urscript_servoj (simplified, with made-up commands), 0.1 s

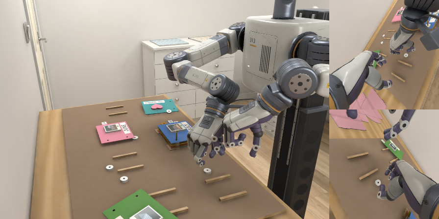R joints 75 -9 -90 88 41 -77 70, 458 231 45, 0 0 -100, 87 50 0, 20, tips 17 22 106, 17 71 108, 6 44 74, -10 40 66, -21 39 59. L joints 88 92 -84 123 95 -56 -5, 440 350 147, 0 0 -100, -83 56 0, 58, tips 15 -10 124, 23 -83 125, 6 -83 125, -10 -40 66, -21 -39 60. Torso joints 671. Base. Camera 815 876 518, -31 -87 -39, -94 34 -2
right: servoj([1.3160, -0.1487, -1.5760, 1.5365, 0.7184, -1.3449, 1.2222])
right: rq_move(202)
right: set_thumb([0.017, 0.022, 0.106])
right: set_index([0.017, 0.071, 0.108])
right: set_middle([0.006, 0.044, 0.074])
right: set_ring([-0.010, 0.040, 0.066])
right: set_little([-0.021, 0.039, 0.059])
left: servoj([1.5354, 1.6079, -1.4679, 2.1384, 1.6564, -0.9860, -0.0788])
left: rq_move(101)
left: set_thumb([0.015, -0.010, 0.124])
left: set_index([0.023, -0.083, 0.125])
left: set_middle([0.006, -0.083, 0.125])
left: set_ring([-0.010, -0.040, 0.066])
left: set_little([-0.021, -0.039, 0.060])
set_torso([0.671])
set_base([0.000, 0.000, 0.0000])

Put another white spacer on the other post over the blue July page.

right: servoj([1.2993, -0.1460, -1.5901, 1.5367, 0.7003, -1.3354, 1.2302])
right: set_index([0.017, 0.071, 0.107])
right: set_ring([-0.010, 0.040, 0.065])
left: set_middle([0.006, -0.084, 0.125])
left: set_little([-0.021, -0.039, 0.059])
set_base([0.000, 0.000, -0.0001])
